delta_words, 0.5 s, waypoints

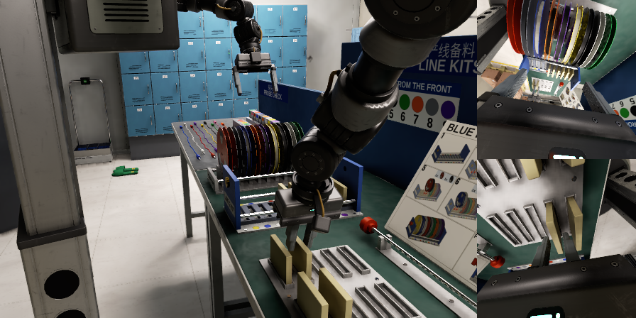R 105 352 633, -9 94 33, -97 0 -25, 25. L 58 121 1205, 12 87 -48, 97 0 25, 110. Base. Camera 413, -1 28 96, 100 3 0

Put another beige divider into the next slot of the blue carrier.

R down 6 tipaway 0 close 25 L right 0 B500500500
